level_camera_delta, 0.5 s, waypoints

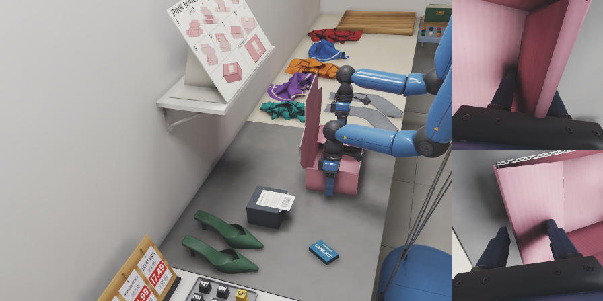R 367 987 1548, -9 96 -25, -31 -27 -91, 60. L 275 1055 1276, -6 98 -18, -31 -19 -93, 38. Base. Camera 1076, -5 56 83, 100 9 0

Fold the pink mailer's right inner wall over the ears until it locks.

R501535509533500489478 L500513497499500499500 B500500500
